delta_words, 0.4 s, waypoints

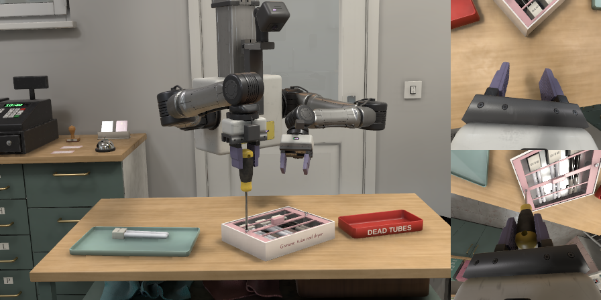R 37 274 1235, 0 100 0, 89 0 45, 31. L 194 370 1553, -19 76 -62, -96 -1 28, 56. Base. Camera 496, -1 19 98, 100 3 0

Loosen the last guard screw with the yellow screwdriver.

R left 1 up 5 away 1 cw 28 close 10 L right 0 B500500500
